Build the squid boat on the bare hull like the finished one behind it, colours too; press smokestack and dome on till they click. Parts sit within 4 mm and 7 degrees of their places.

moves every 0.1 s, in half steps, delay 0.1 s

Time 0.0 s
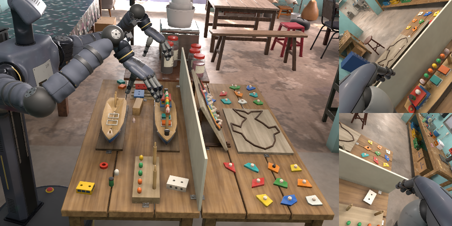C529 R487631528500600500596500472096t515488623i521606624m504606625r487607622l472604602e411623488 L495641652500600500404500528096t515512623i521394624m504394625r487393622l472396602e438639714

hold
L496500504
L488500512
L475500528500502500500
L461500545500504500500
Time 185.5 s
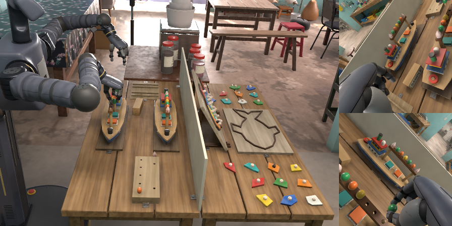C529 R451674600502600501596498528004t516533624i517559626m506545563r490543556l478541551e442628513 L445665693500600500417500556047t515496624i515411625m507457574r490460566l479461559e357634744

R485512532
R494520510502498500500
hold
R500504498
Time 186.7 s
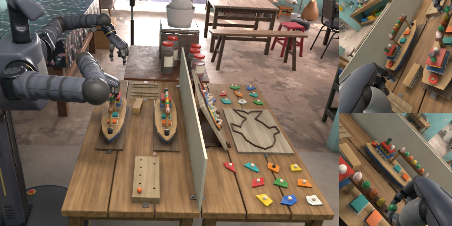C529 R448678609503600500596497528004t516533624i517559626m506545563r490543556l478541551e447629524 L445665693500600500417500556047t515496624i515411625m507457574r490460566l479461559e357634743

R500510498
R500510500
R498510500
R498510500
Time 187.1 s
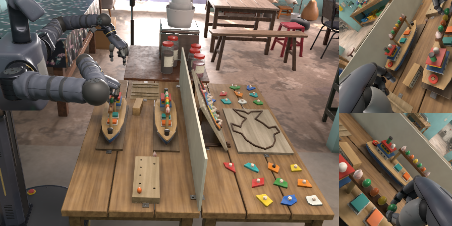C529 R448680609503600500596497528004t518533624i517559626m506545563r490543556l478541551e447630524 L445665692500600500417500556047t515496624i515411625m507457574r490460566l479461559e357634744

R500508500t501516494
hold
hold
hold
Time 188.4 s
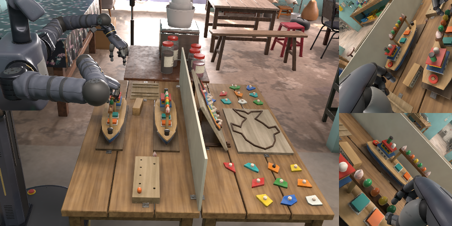C529 R448680609503600500596497528009t517530624i517563626m506545563r490543556l478541551e447630524 L445665693500600500417500556047t515496624i515411625m507457574r490460566l479461559e357634744

R517472452m500499508r500499505l500498505
R527502421t499498500i499502500m500498505r500499503
R532518405500500502500t499499500m500499504r500500502l500500502e444516395
R532524403m500500502r500500502l501500502
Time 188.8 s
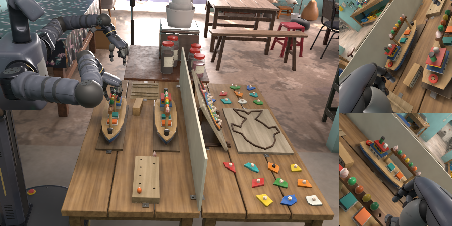C529 R452675596503600500596497528016t516525624i516569626m506543571r490541561l478539556e438629505 L445665693500600500417500556047t515496624i515411625m507457574r490460566l479461559e357634743

R532524407m500500502r500500502
R532524407m500501502r500500502l501500502
R532524407r500500502l500500502
R532526405r500500502
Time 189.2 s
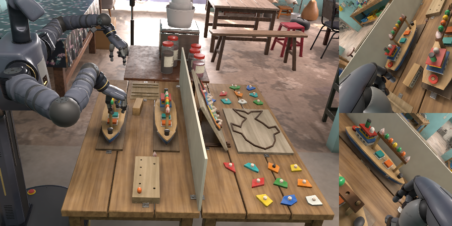C529 R459680575502600500596498528016t516525624i515569626m506543573r490541563l479539558e421635485 L445665693500600500417500556047t515496624i515411625m507457574r490460566l479461559e357634743

R532526405r500500502
R534524405500500502500l500500501
R532524407r500499501
R532524407
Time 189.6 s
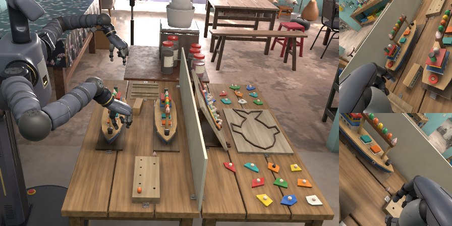C529 R467686554501600500596499529016t516525624i515569626m506543574r490541565l478539559e403638474 L445665692500600500417500556047t515496624i515411625m507457574r490460566l479461559e357634743

R532524405
R532524405
R532524407
R532524407
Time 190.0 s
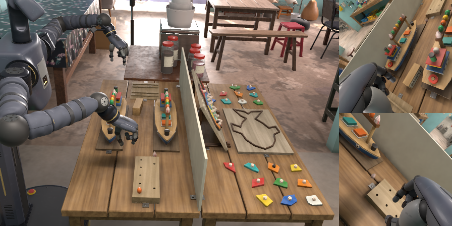C529 R473690536501600500596499529016t516525624i515569626m506543574r490540566l478539560e394639470 L445665692500600500417500556047t515496624i515411625m507457574r490460566l479461559e357634743

R534524407
R534524407
R532524407498500502500
R530524409
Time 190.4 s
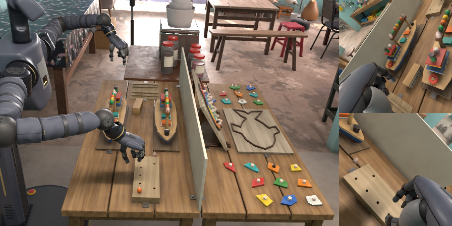C529 R481696516501600501596499529016t516525624i515569626m506543574r490540566l478539560e388639469 L445665692500600500417500556047t515496624i515411625m507457574r490460566l479461559e357634743

R525528428
R517532448
R510530474
R504524492
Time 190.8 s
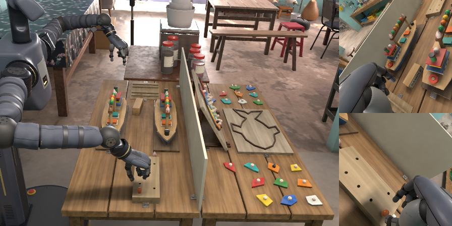C529 R486702499500600500596500529016t516525624i515569626m506543574r490540566l478539560e388640469 L445665692500600500417500556047t515496624i515411625m507457574r490460566l479461559e357634743

R500512500
hold
hold
hold
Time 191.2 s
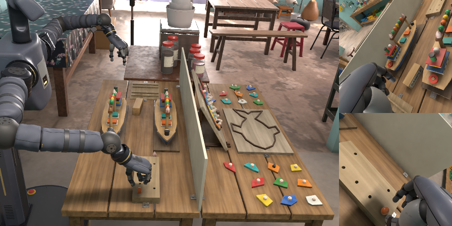C529 R487705498500600500596500529016t516525624i515569626m506543574r490540566l478539560e389640469 L445665692500600500417500556047t515496624i515411625m507457574r490460566l479461559e357634743

R500508500i500498499
R502518500t500505499i500494498l501500499
R502528502t499500500i500499500l501500500
R500532502t500504499i500496499m500500499r500500499l500500499
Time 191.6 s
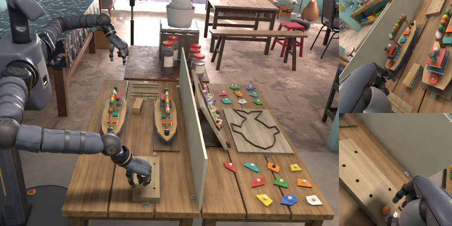C529 R487708498500600500596500529013t516527624i516566624m506543574r490540566l479539559e390640469 L445665692500600500417500556047t515496624i515411625m507457574r490460566l479461559e357634743

R500530500t500501501i500500501m500500501r500500501l500500501
R500522500t500503501i500497501m500500501r500500501
R500510500t500503501
Rt500505500i500495500
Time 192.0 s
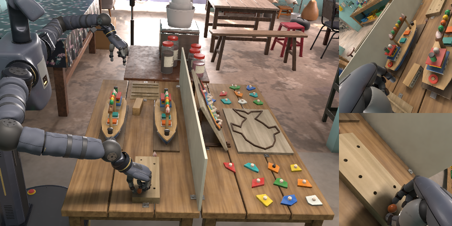C529 R487714498500600500596500529010t515529625i516565626m506543574r490540566l479539560e391642470 L445665692500600500417500556047t515496624i515411625m507457574r490460566l479461559e357634743

Rt499506500i500493500
Rt499506500i500494500
Rt500503499i500496499l500500499
Rt502509496i502491496m500500498r500500498l500501498
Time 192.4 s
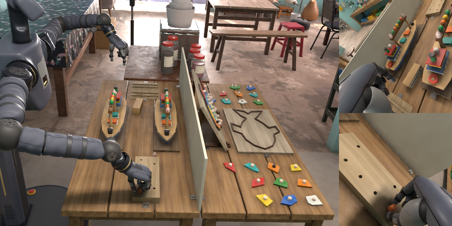C529 R487714498500600500596500529004t515533625i515561627m506543574r490540566l479539560e391642470 L445665692500600500417500556047t515496624i515411625m507457574r490460566l479461559e357634743

R500492500t502516494i503485494m500500497r500500497l501500497
R500478500t502518494i503483494m500500497r500500497l501501497
R496456506m500500497r500500497
R492442518m500500497r500500497l501500498
